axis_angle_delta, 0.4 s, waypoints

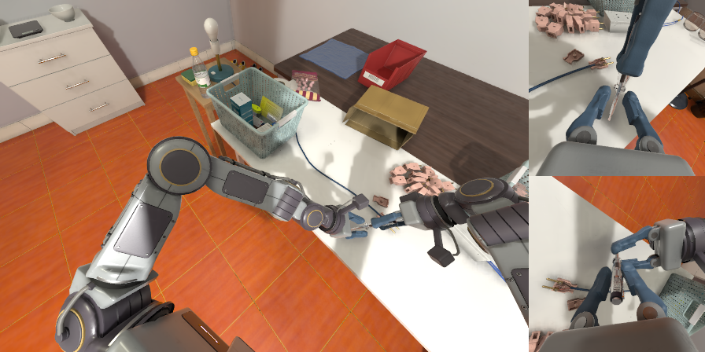R 468 -137 129, -24 41 -88, -44 76 48, 12. L 452 -108 86, 44 -76 -47, -87 -50 0, 18. Base. Camera 215 37 559, 42 28 -87, 55 -83 0

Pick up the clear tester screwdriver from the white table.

right position: 0.7 -0.6 0.3; rotation: -0.84 -0.55 0.00 3.1; gripper: 0.0
left position: 0.2 -0.1 -0.1; rotation: 0.00 0.00 1.00 0.5; gripper: 5.9
